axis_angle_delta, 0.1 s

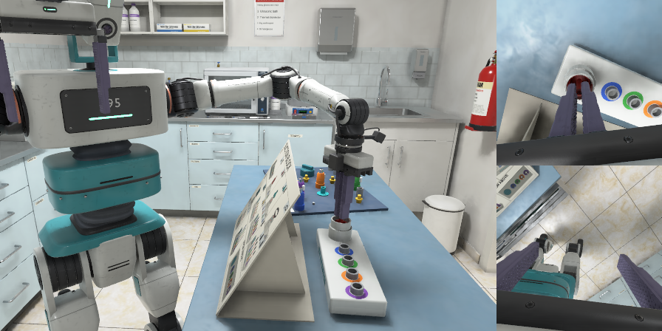R 345 -140 405, 0 0 -100, 0 -100 0, 128. L 496 445 109, -1 0 -100, 98 -21 -1, 9. Base. Camera 1002 -264 495, -75 59 -30, 62 79 1

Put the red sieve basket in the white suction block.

left position: 0.0 0.0 -0.8; rotation: -0.54 -0.81 0.24 0.1; gripper: 0.0
base: 0.0 0.0 0.0
